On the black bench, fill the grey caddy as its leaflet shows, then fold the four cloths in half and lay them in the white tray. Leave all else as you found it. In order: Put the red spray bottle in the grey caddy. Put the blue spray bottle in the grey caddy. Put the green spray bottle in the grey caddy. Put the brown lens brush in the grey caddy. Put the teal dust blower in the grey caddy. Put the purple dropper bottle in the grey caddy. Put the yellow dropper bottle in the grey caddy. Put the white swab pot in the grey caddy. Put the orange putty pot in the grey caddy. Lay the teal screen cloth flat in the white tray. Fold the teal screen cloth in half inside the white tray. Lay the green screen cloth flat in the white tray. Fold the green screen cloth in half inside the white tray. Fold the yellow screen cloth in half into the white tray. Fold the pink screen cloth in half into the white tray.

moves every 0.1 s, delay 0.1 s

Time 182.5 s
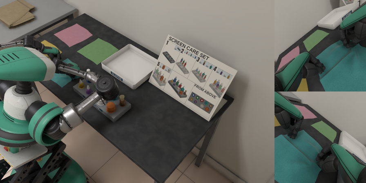C549 R400779526490599509552498586000t516549621i524554625m506550623r490542557l478541552e465725454 L375778552510599490418503443000t518451624i526448626m507455624r490457557l478459552e266744532

R500497500t499483503i500508500m500512502 L500492500t498511500i499496500m500491501r500502506
R499496500t499493502i500503501m500504501r500500504l500500502 L500492500t499508501i499500499m500494501r500501503l500500502
R500493500t500492500i500507500m500507500r500500502 L500491500t499513502i500494500m500488503r500500502l501500502
R500489500t500497500i500502500m500502500 L499492500t498509502i500499500m500492503
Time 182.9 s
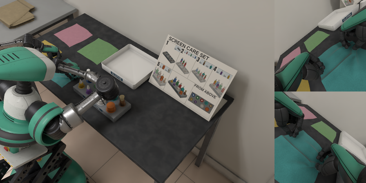C549 R400778526490599509552498586010t515535624i524560625m506560625r490540564l478539557e465725454 L375776552510599490418503443000t517453622i525446626m506452623r490460565l478461557e266744532

R500488500t500492500i500507500m500507500l500500501 L499493500t499510500i499493500m500491501l500500502
R499488499500499499500t500498500i500502500m500501500 L500494499t499502500i499498500m500498500l500500502
R498491499499496498500t500493500i500506500m500506500 L500495497502504501500t500506500i499493500m500494500
R497494498497492496500t500498500i500502500m500502500 L499496496504508503500t500502500i500498500m500498500
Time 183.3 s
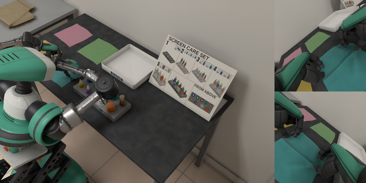C549 R400773526490599509551497586024t515528624i524566626m506566625r490540566l478540559e464723453 L374772552510599491418503443011t515466624i524441626m506440625r490460566l478461559e267744532

R496496498497490495500t500493500i500507500m500507500 L498497495505510503500t500507500i500493500m500493500
R495496498497490495500t500498500i500502500m500502500 L498497495505510503500t500502500i500499500m500498500
R495496497497490495500t500493500i500506500m500506500 L498497495505510503500t500506500i500494500m500494500
R496496497497491495500t500493500i500507500m500507500 L498497496505510503500t500510500i500490500m500490500
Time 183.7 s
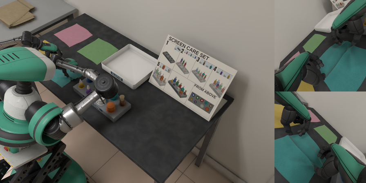C549 R399771525495600505541498591033t515523624i524571625m506571625r490540566l478540559e464722453 L374771550506600495412503453020t515470624i524436626m506435625r490460566l478461560e267743533

R498497498498494496500 L499498497503506502500t500513500i500487500m500487500
L499499499501502501500
R500499500500500500500
L500500500
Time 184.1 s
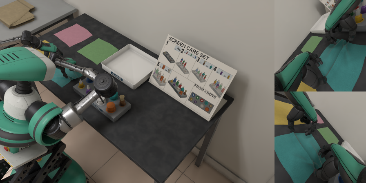C549 R397770524501600501531498595047t515516624i524578626m506578625r490540566l478540559e463721454 L373770549502600501407502463045t515483624i524423626m506423626r490460566l478461560e267743533

hold
R500500500 Lt500504501i500496501m500498500r500500501
Lt500512501i499487501m500492501r500502512l501502505
Lt500520500i498480500m499482501r498492537l501500525
Lt500522498i497481498m498477500r497461553l497476545
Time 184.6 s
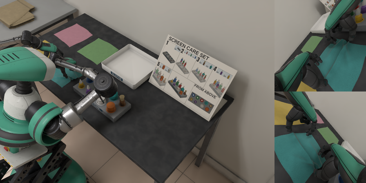C549 R397770524501600501531498595048t515516624i524578626m506578625r490540566l478540559e463721454 L373770549502600501407502463063t515492625i523413627m506416626r490462575l479462564e267743533

Lt500517498i498488498m498481499r495436540l492441538
Li499492498r498443516l492438515
Lr501474501l496464497
Lr502490498l500485493
